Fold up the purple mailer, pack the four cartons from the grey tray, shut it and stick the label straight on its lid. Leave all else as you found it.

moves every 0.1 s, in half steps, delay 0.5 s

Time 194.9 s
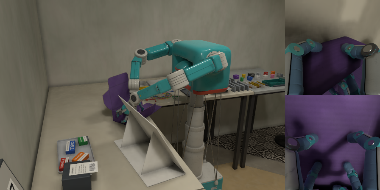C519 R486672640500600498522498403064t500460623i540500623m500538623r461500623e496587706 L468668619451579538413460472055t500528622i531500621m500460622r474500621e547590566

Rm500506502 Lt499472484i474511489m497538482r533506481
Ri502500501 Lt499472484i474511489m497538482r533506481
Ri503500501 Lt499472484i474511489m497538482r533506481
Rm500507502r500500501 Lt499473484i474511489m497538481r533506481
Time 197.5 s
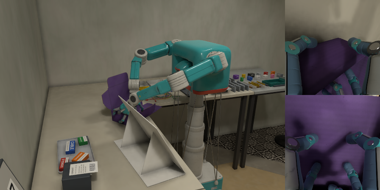C519 R486672640499600498522498403065t500460623i538500623m500538623r459500623e496587706 L465666620447574541415456469080t500542623i542500623m500449623r458500623e547591566

Ri509500501m500515501
Ri510500501
Lm500504500
L498498499
Rm500516501r504500499 L496496499500504500500
L496492499498506499500
Ri510500501 L494490498498506499500m500505501
Rr503500500 L492488498500506500500
Rm500517502 L495488496499506502500
L495488496498506501500m500510500
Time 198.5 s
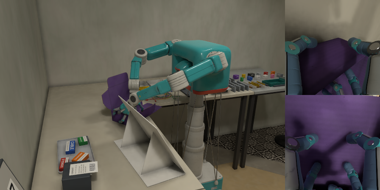C519 R486672640499600498523498403065t500460623i539500623m500538623r460500623e496587706 L465666621447575541415457470080t500542623i542500623m500449623r458500623e547591566

Ri511500502r501500501 L490490497m500511500
L488494499499500498500m500513500
Rm500518502 L485496500499500498500m500515500
L487496503m500516499
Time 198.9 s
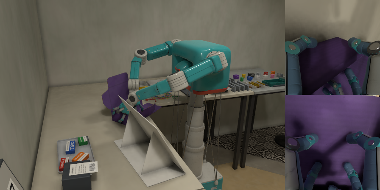C519 R486672640500600498522498403065t500460623i539500623m500539623r462500623e496587706 L464665621450575542414457474084t500542623i542500623m500445623r458500623e547592566

Rr500500501 Lm500514499
Lm500511499
Ri512500501m500518501
Rr499500500 Lm500509500
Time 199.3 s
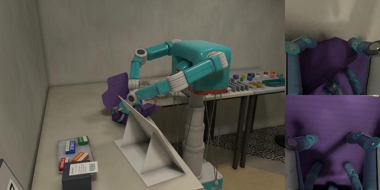C519 R486672640500600498523498403065t500460623i539500623m500539623r462500623e496587706 L463665621451576542413457476085t500542623i542500623m500444623r458500623e546593568

Rm500519501
Lm500508501
Rr498500500 Lt500489501i488500501m500499501r512500501
Lt500484501m500504501r508500503
Li488500500m500515500r508500502
Rr498500501 Li492500499m500516500r510500501
Rm500519501r497500501 Lr512500499
Ri510500501 Li497500500r513500499
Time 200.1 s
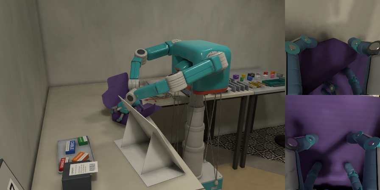C519 R486672640500600498523498403066t500460623i540500623m500539623r462500623e496587706 L462664622451577542413458476077t500542623i541500623m500452623r458500623e545593568

Lt500500499r513500498
hold
Rr496500501 Lt500499498r507500499
Li498500500r511500497
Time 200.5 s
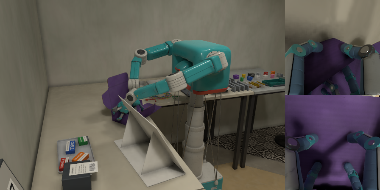C519 R486672640500600498522498403066t500460623i541500623m500539623r462500623e496587706 L462664622451577542413458476059t500527624i528500623m500454624r470500625e545593568

Ri509500502 Lt500498499i497500500r514500495
Lr516500494
Rm500519501r496500501 Lt500497501i496500500r517500493
Rr496500501 Lt500497502i495500499m500511499r517500492
